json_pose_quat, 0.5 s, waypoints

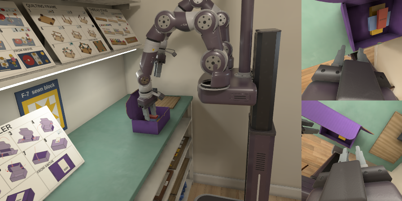R 423 -97 280, 15 16 -98, 61 -79 -3, 26. L 387 142 116, 1 -25 -97, -38 -90 22, 40. Base. Camera -45 1172 561, 36 -88 -31, -93 -36 -8
{"right": {"position": [0.423, -0.097, 0.280], "rotation": [0.050, -0.942, -0.318, -0.098], "gripper": 0.026}, "left": {"position": [0.387, 0.142, 0.116], "rotation": [0.121, 0.973, -0.194, 0.027], "gripper": 0.040}, "base": [0.000, 0.000, 0.000]}

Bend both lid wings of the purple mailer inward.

{"right": {"position": [0.454, -0.153, 0.270], "rotation": [0.092, -0.792, -0.591, -0.126], "gripper": 0.037}, "left": {"position": [0.418, 0.196, 0.193], "rotation": [0.127, 0.831, -0.531, 0.106]}}
